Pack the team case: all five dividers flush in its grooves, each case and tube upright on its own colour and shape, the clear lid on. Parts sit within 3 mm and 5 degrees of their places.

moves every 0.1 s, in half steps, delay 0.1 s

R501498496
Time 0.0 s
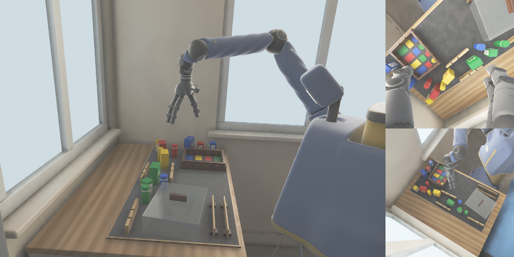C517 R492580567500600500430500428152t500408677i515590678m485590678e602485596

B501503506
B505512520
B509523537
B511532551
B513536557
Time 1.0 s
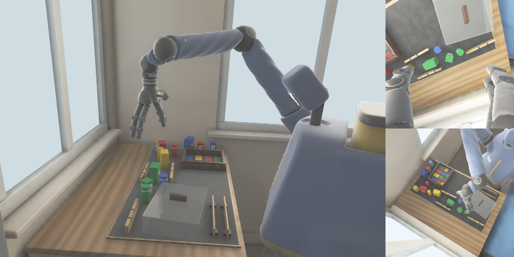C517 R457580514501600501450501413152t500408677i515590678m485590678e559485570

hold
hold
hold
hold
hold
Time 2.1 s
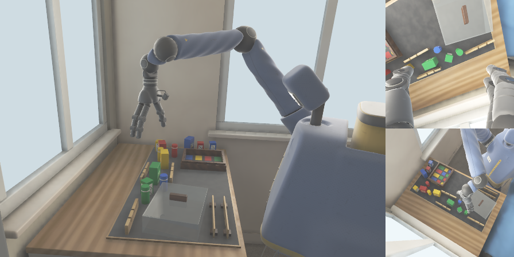C517 R458580515500600500450500413152t500408677i515590678m485590678e558485570

Re505516485
Re507520483
Re507520481
R502496498e508522477
Re509524473
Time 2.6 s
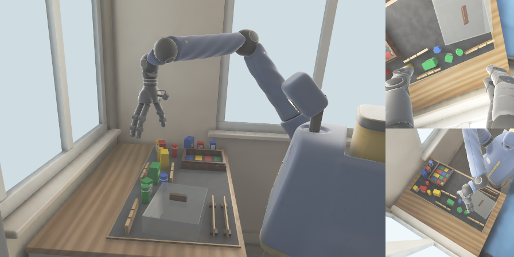C517 R458580515500600500450500413152t500408677i515590678m485590678e561489566

Re509526471
Re510528469
Re508528467
Re508528465
Re508528465
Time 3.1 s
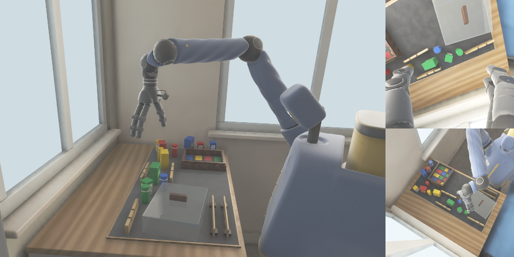C517 R458580515500600500450500413152t500408677i515590678m485590678e564496559

Re509528463
Re507530461
Re507532459
Re508532455
R503500496e509532451
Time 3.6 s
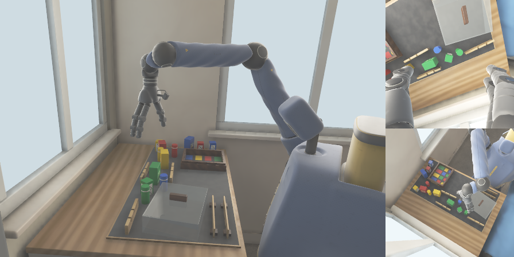C517 R458580515500600500450500413152t500408677i515590678m485590678e568504550

Re509530453
Re505526460
Re502520468
R500500498e501518474
Re500514480
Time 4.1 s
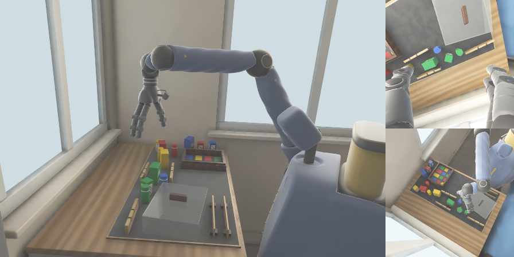C517 R458580515500600500450500413152t500408677i515590678m485590678e571510539

hold
hold
hold
hold
hold
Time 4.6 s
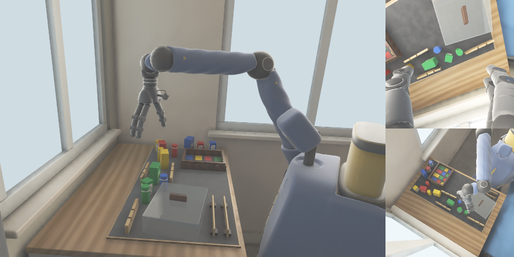C517 R458580515500600500450500413152t500408677i515590678m485590678e571512536

R501506508500496500500t500502500i500498500m500498500e501504506
R497516518500490500500t500511500i500489500m500489500e505502517
R495522526500486500500t500512500i500488500m500488500
R494526531500480500500t500511499i500489499m500489499
R493534539500470502500t500508499i500490499m500490499
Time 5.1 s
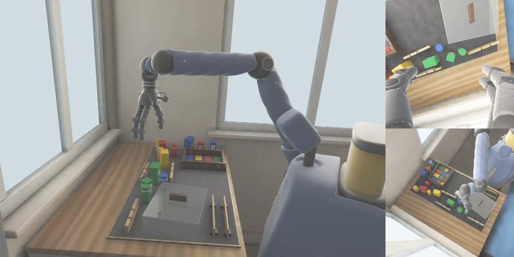C517 R457584520501600500458501409138t500419677i515579679m485579679e573512539

R492540545500464502500t500506500i500489500m500489500
R491540547500460500500t500506500i500488500m500488500
R492540545500456500500t500506500i500488500m500488500
R493536541502454502500t500507500i500488500m500488500
R493534541502454502500t500508500i500488500m500488500
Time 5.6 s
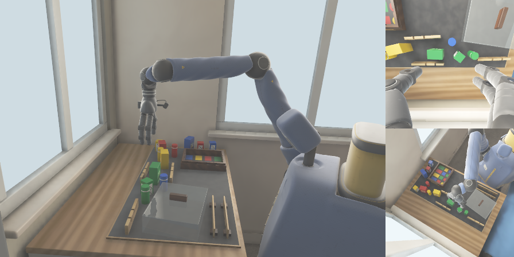C517 R454595533501600500494500400111t500429677i515563678m485563678e572513551

R493534537500454502500t500508500i500488500m500488500
R491534537500456500500t500509500i500488500m500488500e488512534
R494534535500456500500t500509500i500488500m500488500e481518537
R494534535502454502500t500510500i500488500m500488500e480520541
R494532535502454502500t500510500i500488500m500488500e481520537
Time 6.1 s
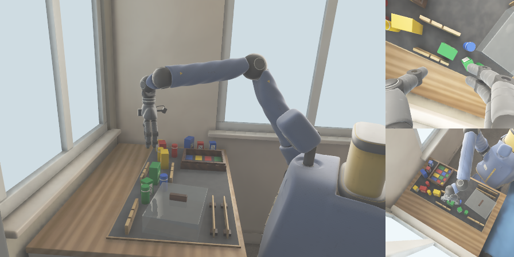C517 R452605544500600500538500407081t500442677i515545678m485545678e571515560

R494532533500456500500t500510500i500488500m500488500e482518533
R494534533500456500500t500512500i500488500m500488500e482518531
R492536533502454500500t500512500i500488500m500488500e482520533
R492536535502454500500t500512500i500490500m500490500e482520531
R494536535500454500500t500512500i500495500m500495500e481522535
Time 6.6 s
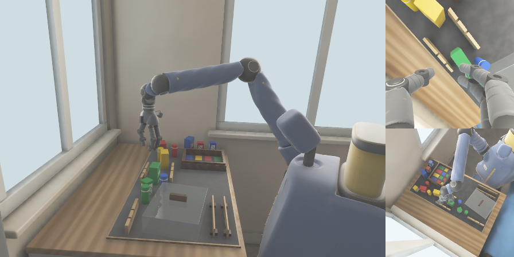C517 R449615554500600500574500432047t500458677i515528678m485528678e567519570

R494538535500454500500t500512500i500496500m500496500e481524535
R493542537500456500500t500512500i500498500m500498500e481526535
R491546537502456500500t500505499i500494499m500494499e478532543
R491548537502456502500t500503500i500499500m500499500e475536548
R494548535500462500500t500505499i500497499m500497499e481532539
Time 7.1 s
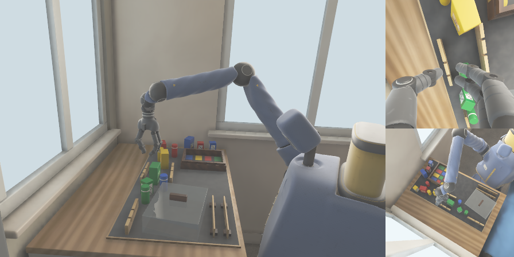C517 R447628565500600500595500470025t500473676i515521678m485521678e563525580

R495544530500470500500t500512497i500493498m500493498e482530533
R497536518502478500500t500502500i500502500m500502500e482530533
R498532510502486500500
R499522506500490500500
R500512500
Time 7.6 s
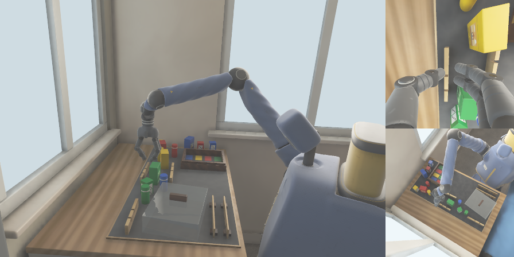C517 R446639572500600500600500493021t500478676i515521677m485521677e559533589

R502504498
R502500498502500500500
R500496498
hold
hold
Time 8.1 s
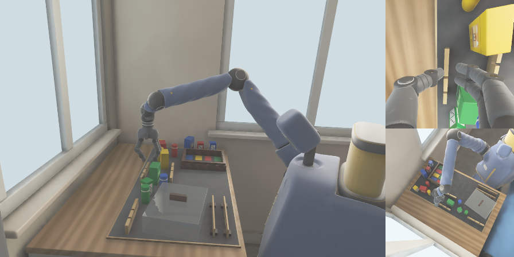C517 R446640572500600500600500495023t500477676i515522678m485522678e559533590

hold
R501498496
R501496494
hold
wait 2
R493502493
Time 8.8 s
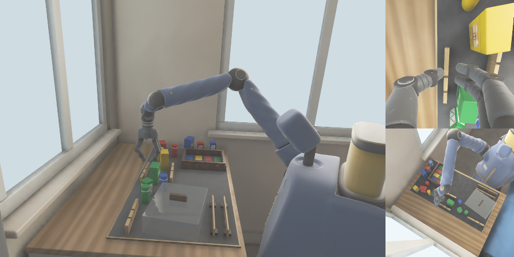C517 R446640572500600500600500494023t500477676i515522678m485522678e559533590

R486512487500498500500
R486532487
R494548491
R499544496500498502500
R501530496t500504500i500497500m500497500
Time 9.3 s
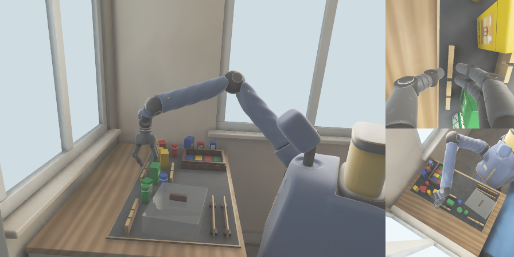C517 R443648570501600500600499495023t500477676i515522678m485522678e555537590

R500510498i500496500m500496500
R500502498500502500500t500504500
Rt500504500i500496500m500496500
Rt500504500i500496500m500496500
Rt500504500
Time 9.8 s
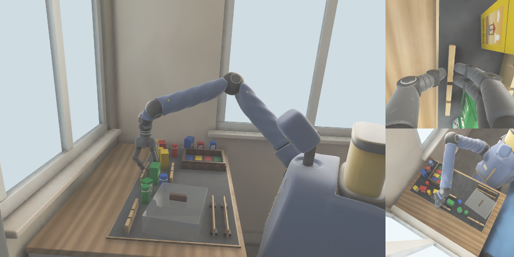C517 R443651570500600500600500495014t500482676i515518678m485518678e554539592

Rt500504500i500496500m500496500
Rt500499500i500496500m500499500
Rt500504498i500497499m500497499
R500496498t500514494i500491496m500490496
R500486498t500523489i500485493m500484493
R503470496t500523488i500483492m500482492
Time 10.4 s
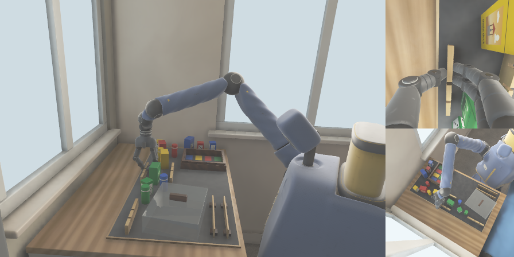C517 R443651570500600500600500495008t500484676i515514678m485515678e554539592

R503444496t500523489
R504420499t500522489m500481492
R513406508
R527406519
R547418533500498498500e542472505
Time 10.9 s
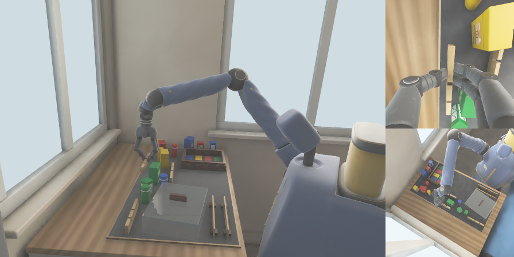C517 R445635571500600500600500495006t500486675i515514677m485515677e559532588

R563438546e550478527
R575464556
R582482562500502498500
R586492562
R586498564501500496500
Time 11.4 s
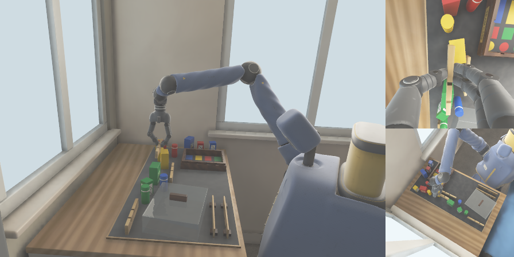C517 R462621584500600500600500496006t500486675i515514677m485515677e577524597

R586502564
R586506562e571496545
R586508562e571498543
R586512562501500496500e566514561
R582520562e560530574
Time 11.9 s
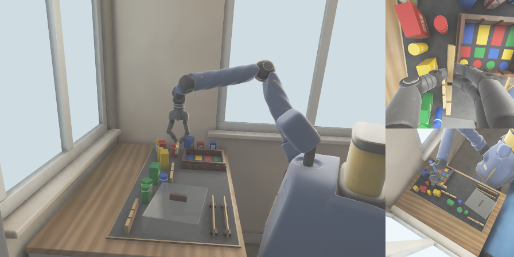C517 R486622603501600500600499496006t500486675i515514677m485515677e599522611

R578530561e559530566
R566540551e550526552
R551546534e535526543
R527540517e515522529
R511528506e501516518
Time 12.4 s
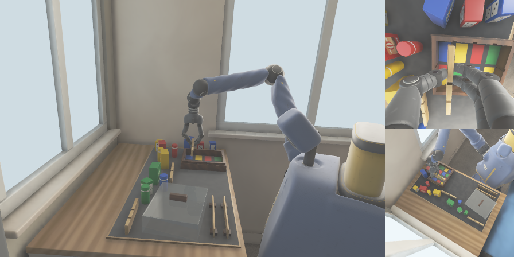C517 R505632618502600500600498496006t500486675i515514677m485515677e615530628

R502512500e494508509
hold
hold
hold
R500502498497502495500
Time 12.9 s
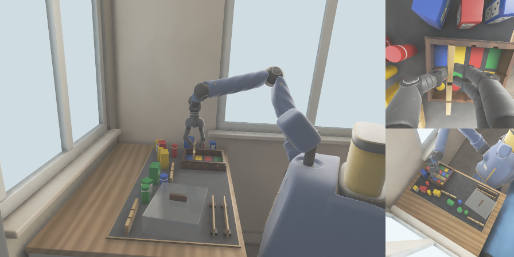C517 R507636619503600500600497496006t500486675i515514677m485515677e615531630

R500506500495504493500
R500506500
R502504498500500498500
R503504496
R501504496
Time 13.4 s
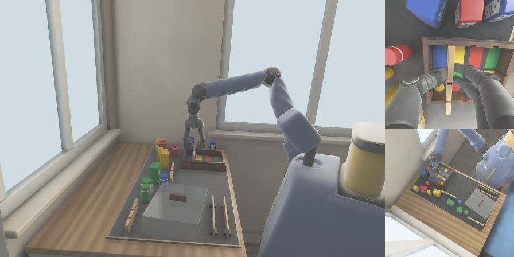C517 R507638620506600498600494494006t500486675i515514677m485515677e613532630

R500504498
R500504498
R500504498
R500504498
hold
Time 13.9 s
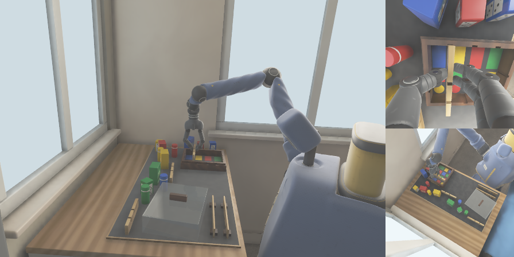C517 R507640620506600498600494494006t500486675i515514677m485515677e612533631

hold
R501498496t500521490i500482492
hold
R501496496
R501490496
R501482496
R501476496
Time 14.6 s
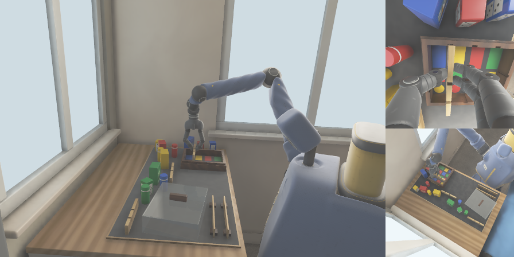C517 R507640620506600498600494494006t500486675i515514677m485515677e612533631

R500478498
R500488498504500499500
R501498496506500499500
hold
R500496498502500500500
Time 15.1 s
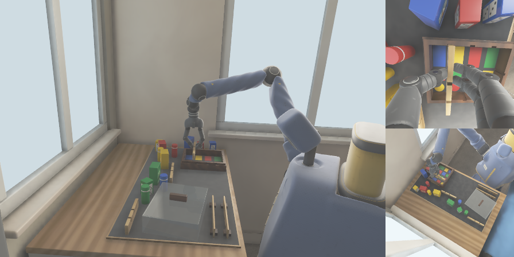C517 R507637619507600501600493494006t500486675i515514677m485515677e612531628

hold
hold
R500502498498500502500
R500504500494500501500
R502504500
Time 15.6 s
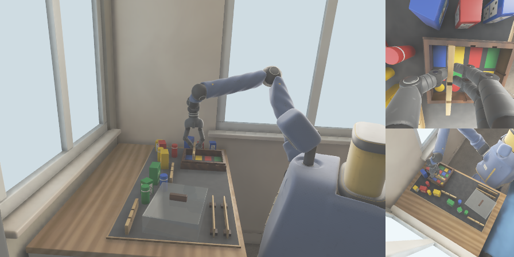C517 R507637620506600500600494494006t500486675i515514677m485515677e612531629

R500504498
R501502496
R501502496
R500504498
R500506498
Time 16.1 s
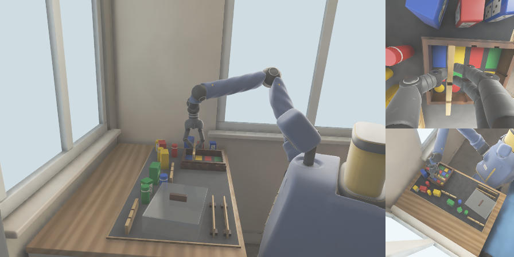C517 R507639620506600498600494494006t500486675i515514677m485515677e612533631

R500504498e500504502
R501504496e500502502
hold
R500498498
hold
hold
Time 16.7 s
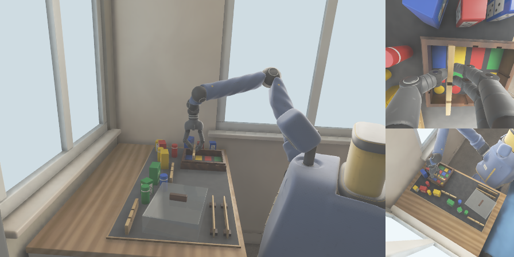C517 R507641620506600498600494494006t500486675i515514677m485515677e612533631

R500506498
R500516498
R502522498
R501522496
R501520496
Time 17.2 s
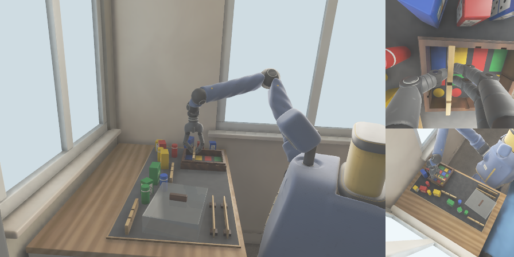C517 R507645620506600498600493494006t500486675i515514677m485515677e611535632

R500516498
R502510498
R500506498
R500500498
hold
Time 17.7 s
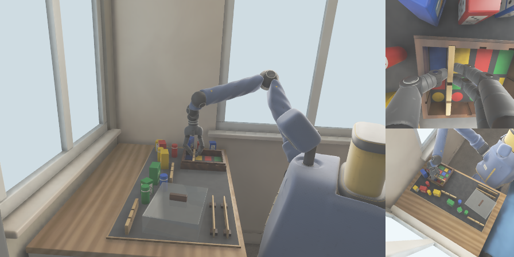C517 R507649620506600498600493494006t500486675i515514677m485515677e610537634

hold
R500498498t500511496i500491496m500490496
Rt500499500i500499500m500499500
Rt500498500i500501500m500501500
Rt500497500i500503500m500503500
Rt500497500i500504500m500504500
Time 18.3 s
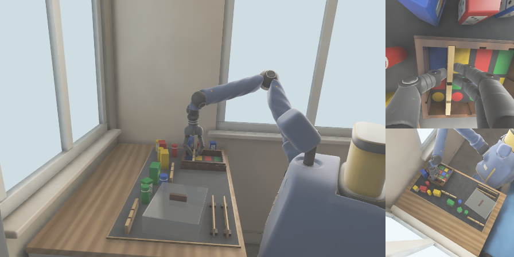C517 R507649620506600498600494494010t500484676i515516678m485516678e610537635

hold
R501494496t500498500
R501484496t500498500
R499472492t500496500i500503500m500503500
R492456478t500496500e500482480
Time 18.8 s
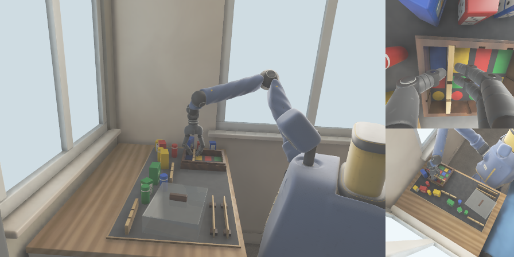C517 R507647620506600498600494494017t500480676i515519678m485520678e611537634

R485444461i500503500e492474468
R475442439502500500500e480474464
R466450419e468476462
R459462409500500502500e460482462
R458472405e455488466
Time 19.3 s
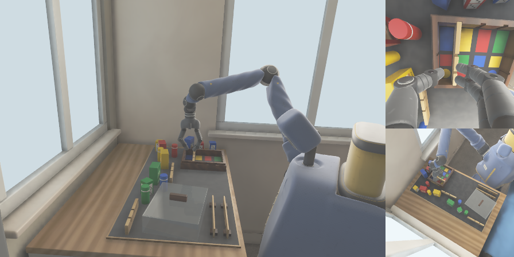C517 R500634604506600499600494494023t500477676i515522678m485522678e607530625

R460480403e451492467
R459486401500498502500e449494466
R459490403e449498466
R459492403e448500464
R459494403500498502500
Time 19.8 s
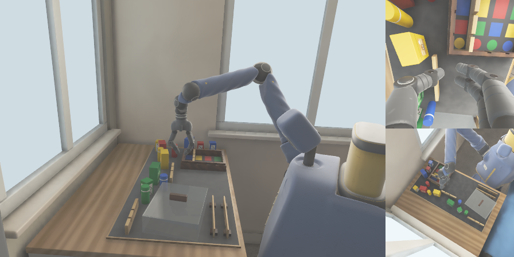C517 R489630578505600499600495495023t500477676i515522678m485522678e593526613

R459496401
R459498401
R457498401499500504500e445504456
R459498401499498504500e448502452
R460496403e446504450
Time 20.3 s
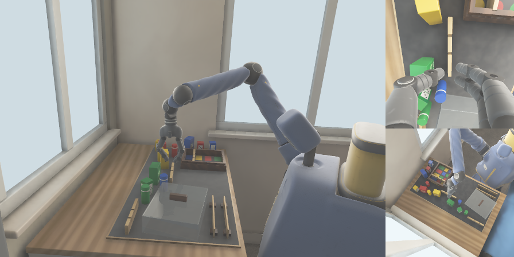C517 R477630551503600500600497496023t500477676i515522678m485522678e578526600

R459496403e445508445
R457498401500500502500e446510441
R459498401499498504500e448510440
R459498403
R459498403
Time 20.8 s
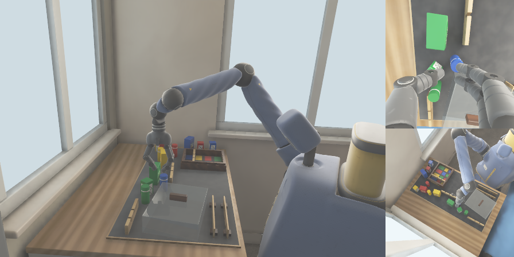C517 R465630524502600500600498498023t500477676i515522678m485522678e563526582

R459498401500500502500
R459498401502498502500
R459500403
R459508403
R459520409499500504500e458526429
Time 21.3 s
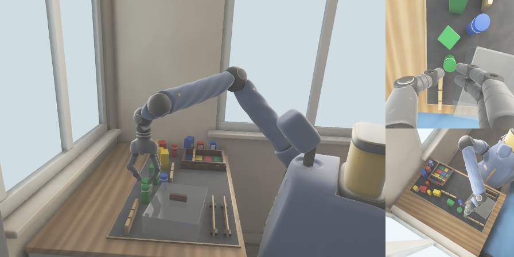C517 R453630497501600501600499498023t500477676i515522678m485522678e550530560

R468534427
R481542448
R491538472
R498526489
R500512498
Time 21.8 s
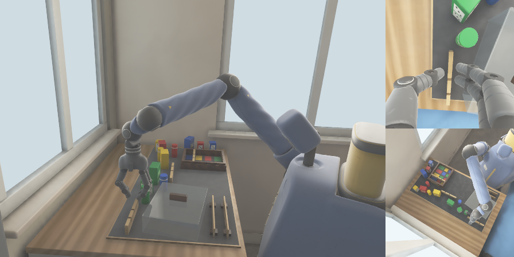C517 R446640483500600501600500498023t500477676i515522678m485522678e540537546

hold
hold
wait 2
R502498500
R504498503
hold
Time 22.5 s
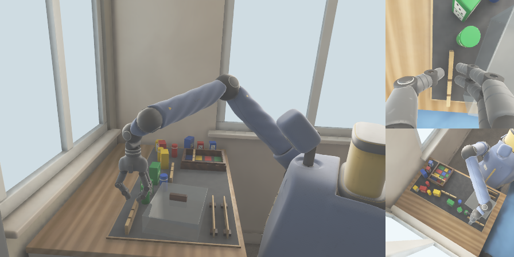C517 R446641482500600501600500498023t500477676i515522678m485522678e540538548

hold
hold
R501506496500498500500
R503518494
R503532496
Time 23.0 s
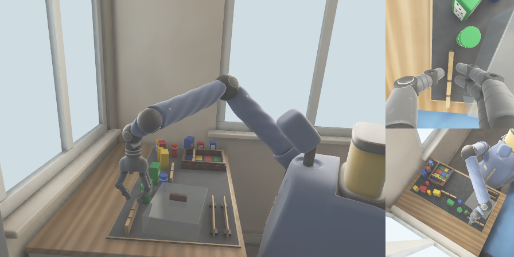C517 R447643482500600501600500499023t500477676i515522678m485522678e539538548

R502538498
R502534500
R502522500t500503500i500497500m500496500
R502510500i500496500
Rt500504500m500496500
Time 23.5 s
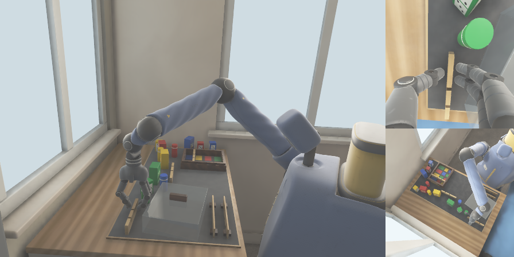C517 R447651482500600501600500499021t500478676i515521678m485521678e536542550

R500498498t500504500i500496500m500496500
Ri500496500m500496500
Rt500504500i500496500m500496500
Ri500496500m500495500
Rt500499500i500496500m500495500
